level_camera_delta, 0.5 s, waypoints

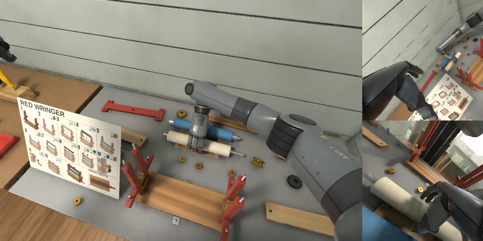R 82 637 408, 0 100 0, -30 0 -95, 65, tips 16 6 124, 27 87 125, 6 87 124, -16 88 121. L -350 163 243, 1 100 1, -57 1 -82, 96, tips 17 13 122, 29 -106 123, 6 -107 125, -18 -107 121. Base. Head 0 50. Camera 687, 0 77 64, 100 0 0

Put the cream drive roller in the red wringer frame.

R499522499500500500499t500500500i500500500r500500500 L500500500 B500500500
